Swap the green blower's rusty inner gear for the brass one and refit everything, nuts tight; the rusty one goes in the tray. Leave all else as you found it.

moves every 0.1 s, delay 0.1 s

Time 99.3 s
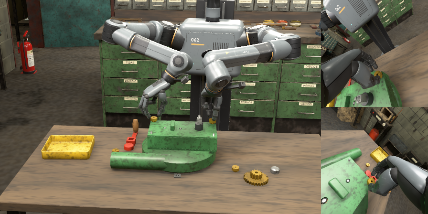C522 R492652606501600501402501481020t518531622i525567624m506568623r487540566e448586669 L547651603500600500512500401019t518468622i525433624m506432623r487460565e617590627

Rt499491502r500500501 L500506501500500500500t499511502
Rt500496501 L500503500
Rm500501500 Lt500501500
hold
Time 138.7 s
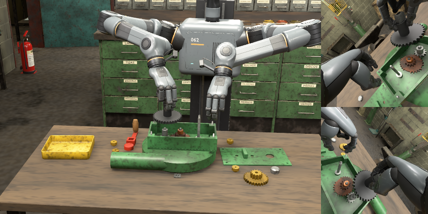C522 R499633581501600500533500406019t516530623i525565625m506564625r486542556e441577680 L541639587501600500528500596032t516478623i526429625m506429624r487460566e636577635

R454510490500514500500e494505508 L460496509
R454510489500514500500e495505506 L463507508
R455511489500513500500e496505504 L467516508
R455512489500513501500e497506502 L472520507
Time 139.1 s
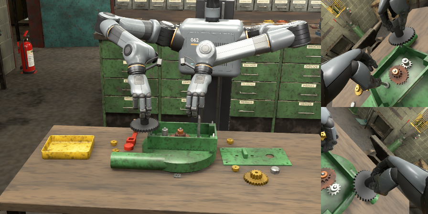C522 R479639576501600501513501401019t516530623i525565625m506564625r486542556e439580683 L525642590501600500528500596032t516478623i526429625m506429624r487460566e621579629

R456513489499514500500e498507500 L477518506
R457513489499514500500e499507499 L483513505
R456515490500513501500e500509497 L490509503
R457515490500513501500e501510495 L496504502
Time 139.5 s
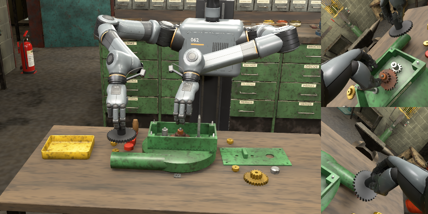C522 R459647570501600501492501400019t516530623i525565625m506564625r486542556e439583682 L516648591501600500528500596032t516478623i526429625m506429624r487460566e613582627

R458516490499513500500e502509493 L500500501500500501500
R459517489499513500500e504510490
R461521491500512501500e505514488
R466527492500510501500e506517487
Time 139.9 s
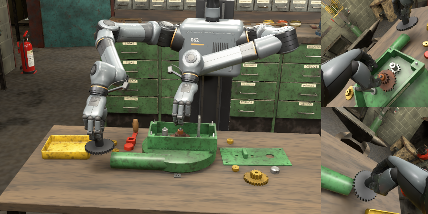C522 R440656565501600501473501404019t516530623i525565625m506564625r486542556e440589678 L516648591500600500528500596032t516478623i526429625m506429624r487460566e613583627

R474532494499508501500e506517489
R486532496499505500500e506515491
R495526499
R500516500
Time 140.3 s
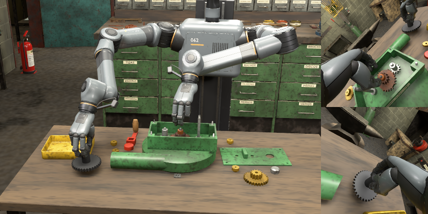C522 R432671563501600501465501406019t516530623i525565625m506564625r486542556e443596673 L516648591500600500528500596032t516478623i526429625m506429624r487460566e613583627

R501508501 L501499502
R502505501t511550467i497469485
R502503501
hold
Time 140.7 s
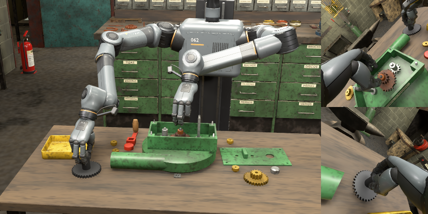C522 R433675563501600500465500406019t517530623i525565625m506564625r486542556e443598673 L516648592500600500528500596032t516478623i526429625m506429624r487460566e613583627

hold
hold
hold
R500497500500500500500
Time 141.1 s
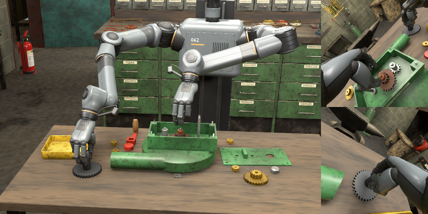C522 R433675563500600500465500406019t519529623i525565625m506564625r486542556e443598673 L516648592500600500528500596032t516478623i526429625m506429624r487460566e613583627

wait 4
R500497501500500500500
hold
Rt507550468
hold
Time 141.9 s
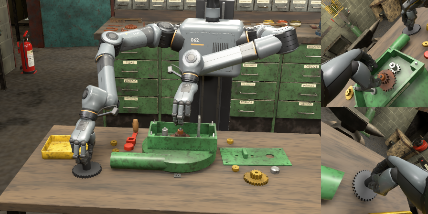C522 R432675563500600500465500406019t519530623i525565625m506564625r486542556e443598673 L516648592500600500528500596032t516478623i526429625m506429624r487460566e613583627

hold
hold
hold
hold
hold
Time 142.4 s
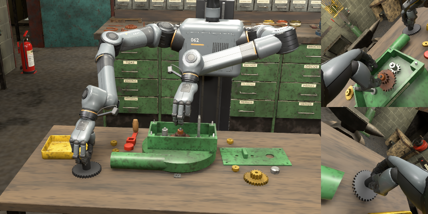C522 R432675563500600500465500406019t518530623i525565625m506564625r486542556e443598673 L516648592500600500528500596032t516478623i526429625m506429624r487460566e613583627

R500499501t504529489i499483495m500484493 L501508501
Rt501500500i500499500m500499500 L501516501
Rt500499500i500501500m500501500 L501519500
Rt500499500i500501500m500502500 L500517500
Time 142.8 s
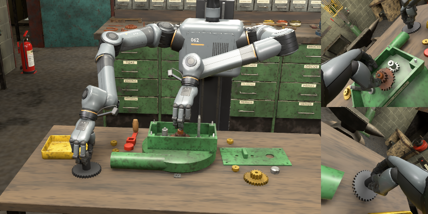C522 R432675563500600500465500406023t518526624i525567625m506565625r486542556e443598673 L516654592500600500528500596032t516478623i526429625m506429624r487460566e613586627

Rt500500499i500502499m500502499 L500514501
Rt500499499i500502499m500502499 L500510501
R501500500t499493499i501508499m500508499r500499504 L500505500
Rt499488500i501512500m500513500r500498506
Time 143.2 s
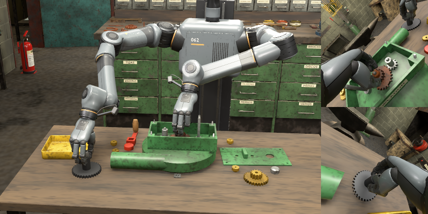C522 R432675563500600500465500406029t518524623i526570624m506569624r487542557e443598673 L516659592500600500528500596032t516478623i526429625m506429624r487460566e612589626

Rt499491500i501508500m500509500r500498507
Rt500496501i500502500m500504500r500499506
R500499501t500498501i500501500m500501500r500500504 Lt500499501i500504500m500502501
R500493501t500498500i500502500m500502500 Lt500497501i499506500m500504501
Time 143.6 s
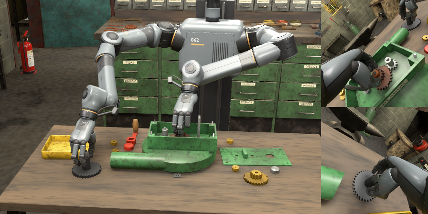C522 R433675563500600500465500406046t517515624i526578624m506578625r487540565e443598673 L516659592500600500528500596032t516478623i526430625m506429624r487460566e612589626

R500486500t500498500r500500501 Lt500496500i499506500m500505500
R500479500r500500501 Lt500494500i499506500m500506500
R500475501 Lt500495500i499506500m500506500
R501473501 Lt500496500i499506500m500506500
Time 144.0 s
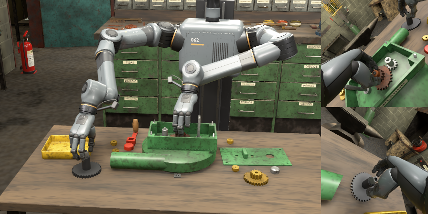C522 R432667564500600500465500406050t517514623i527580624m506580625r487540566e442595675 L516659592500600500528500596019t516472624i525437625m506436625r487460566e612589626

R505473502501497500500 Lt500495500i500502500m500506500
R515475508501484500500 Lt500499499i500503499m500501499
R529478516500471499500 L501500501t501489497i499508497m500505497r500500499
R537483521500463499500e490487519 Lt503479493i499513496m500509495r500500497
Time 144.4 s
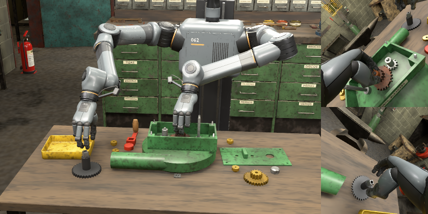C522 R439656567500600500487500401050t517513624i527580624m506580625r487540567e439590680 L516659592500600500528500596015t516470623i525439625m506439625r487460566e612589626

R541490523500459500500
R542493522500458500500 Lt503478492i499514495m500510495r500500497
R540495520501461500500 Lt503476491i499516494m500511495r500500497
R532495516501469499500 Lt503474490i499517493m500513494
